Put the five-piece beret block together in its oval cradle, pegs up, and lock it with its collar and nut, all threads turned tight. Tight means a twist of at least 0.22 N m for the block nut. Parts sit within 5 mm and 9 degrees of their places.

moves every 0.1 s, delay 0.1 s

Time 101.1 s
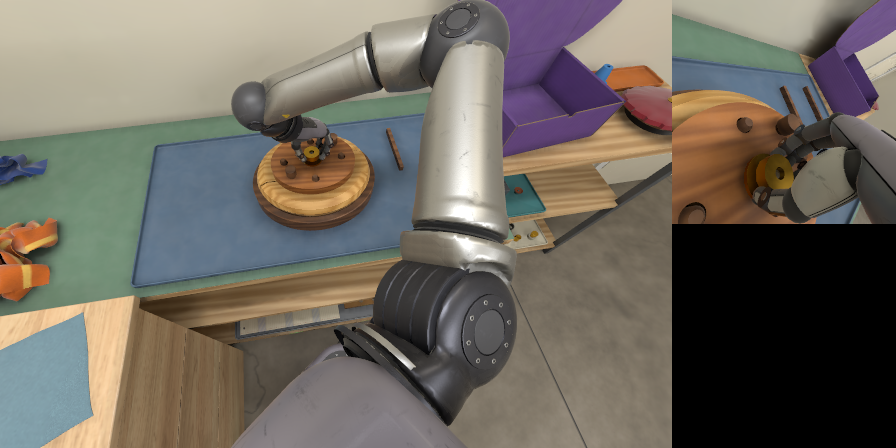C561 R482622359500600500587500550026t512518604i518557605m504558605r490552602e528548328 E455561

R500500499500574501500
R500500499500574501500
R500499499500573501500
R501499499500573501500
R501500499500573501500
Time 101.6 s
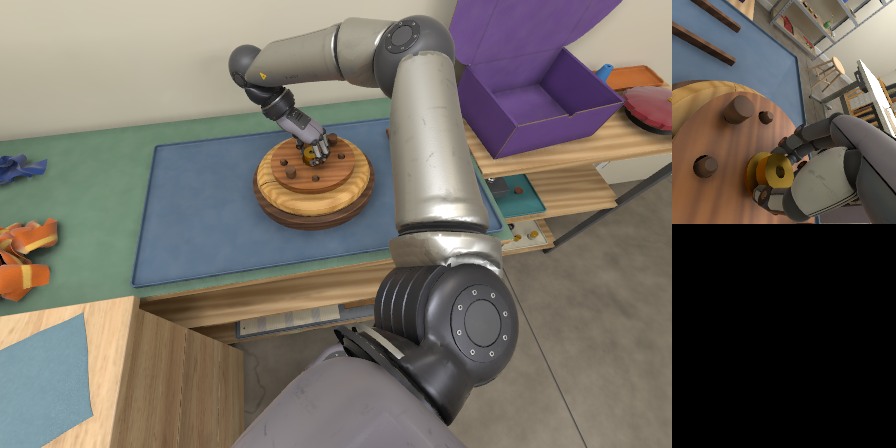C561 R483622359500600500580500440026t512519604i518558605m504558605r490552602e518554330 E455561

R501500499500574500500
R500500498500573500500e538513500
R500499498500573500500t503514496i499490497m500494498
R500499498500573501500
R500499498500574501500
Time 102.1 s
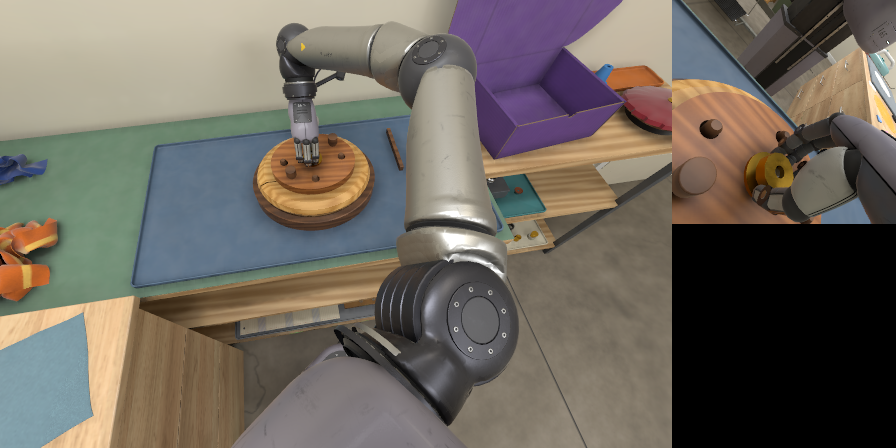C561 R483622358500600501487501401026t513519604i518558605m504558605r490552602e533558329 E455561

R500499498500574501500
R500499498500574501500
R499500498500572501500
R499500498500570501500
R498499498500563502500
